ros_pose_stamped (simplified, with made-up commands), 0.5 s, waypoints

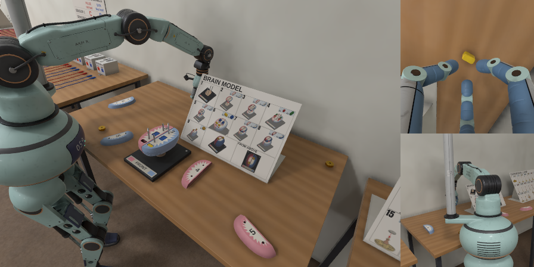R 598 324 64, 0 0 -100, 91 42 0, 29, tips 0 -23 146, 19 12 146, -19 11 147. Base. Camera 424 -697 598, 14 80 -58, 99 -14 4
pose: {position: {x: 0.5985, y: 0.3238, z: 0.0638}, orientation: {x: 0.539, y: 0.842, z: -0.002, w: 0.001}}
gripper: {position: 0.0289}
thumb: {thumb_x: 0.0000, thumb_y: -0.0225, thumb_z: 0.1464}
index: {index_x: 0.0195, index_y: 0.0115, index_z: 0.1465}
middle: {middle_x: -0.0194, middle_y: 0.0109, middle_z: 0.1470}
base: {forward: 0.0000, left: 0.0000, turn_left: 0.000}

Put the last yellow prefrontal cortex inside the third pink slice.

pose: {position: {x: 0.5990, y: 0.3254, z: 0.0192}, orientation: {x: 0.550, y: 0.835, z: -0.001, w: 0.000}}
gripper: {position: 0.0291}
thumb: {thumb_x: 0.0000, thumb_y: -0.0226, thumb_z: 0.1464}
index: {index_x: 0.0195, index_y: 0.0116, index_z: 0.1464}
middle: {middle_x: -0.0199, middle_y: 0.0108, middle_z: 0.1469}
base: {forward: 0.0000, left: -0.0003, turn_left: 0.000}
